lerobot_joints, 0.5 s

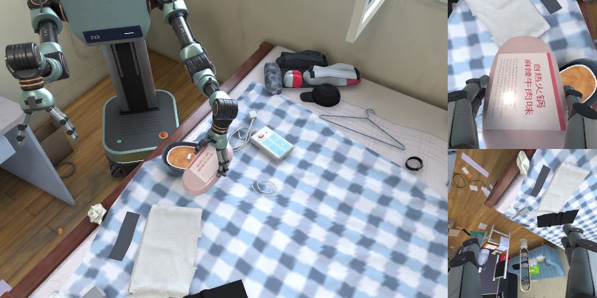R joints 78 -8 61 -6 -109 -86, 737 -168 470, 50 0 -87, 0 100 0, 126, tips 0 -75 146, 12 74 147, -12 74 147. L joints 52 14 55 28 -97 28, 691 302 175, 21 -29 -93, -84 -54 -2, 123, tips 0 75 145, 12 -61 147, -12 -68 148. Torso joints 447. Camera 1536 213 1309, -62 10 -78, 18 98 -1
{"right_j1.pos": 77.8, "right_j2.pos": -7.9, "right_j3.pos": 60.8, "right_j4.pos": -5.6, "right_j5.pos": -108.8, "right_j6.pos": -85.9, "right_grip.pos": 100, "right_thumb_x.pos": 0.0, "right_thumb_y.pos": -74.9, "right_thumb_z.pos": 145.6, "right_index_x.pos": 11.5, "right_index_y.pos": 73.6, "right_index_z.pos": 146.7, "right_middle_x.pos": -11.5, "right_middle_y.pos": 73.6, "right_middle_z.pos": 146.7, "left_j1.pos": 52.2, "left_j2.pos": 14.5, "left_j3.pos": 54.7, "left_j4.pos": 28.0, "left_j5.pos": -97.2, "left_j6.pos": 27.7, "left_grip.pos": 98, "left_thumb_x.pos": 0.0, "left_thumb_y.pos": 75.5, "left_thumb_z.pos": 145.0, "left_index_x.pos": 11.5, "left_index_y.pos": -61.1, "left_index_z.pos": 147.4, "left_middle_x.pos": -11.5, "left_middle_y.pos": -68.3, "left_middle_z.pos": 147.7, "t1.pos": 446.8}

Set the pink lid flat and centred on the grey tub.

{"right_j1.pos": 77.8, "right_j2.pos": -7.9, "right_j3.pos": 60.8, "right_j4.pos": -5.6, "right_j5.pos": -108.8, "right_j6.pos": -85.8, "right_grip.pos": 100, "right_thumb_x.pos": 0.0, "right_thumb_y.pos": -74.9, "right_thumb_z.pos": 145.6, "right_index_x.pos": 11.5, "right_index_y.pos": 73.6, "right_index_z.pos": 146.8, "right_middle_x.pos": -11.5, "right_middle_y.pos": 73.6, "right_middle_z.pos": 146.8, "left_j1.pos": 50.4, "left_j2.pos": 15.9, "left_j3.pos": 51.9, "left_j4.pos": 37.2, "left_j5.pos": -103.0, "left_j6.pos": 9.8, "left_grip.pos": 86, "left_thumb_x.pos": 0.0, "left_thumb_y.pos": 61.3, "left_thumb_z.pos": 149.4, "left_index_x.pos": 11.5, "left_index_y.pos": -43.7, "left_index_z.pos": 149.5, "left_middle_x.pos": -11.5, "left_middle_y.pos": -61.2, "left_middle_z.pos": 150.5, "t1.pos": 446.8}
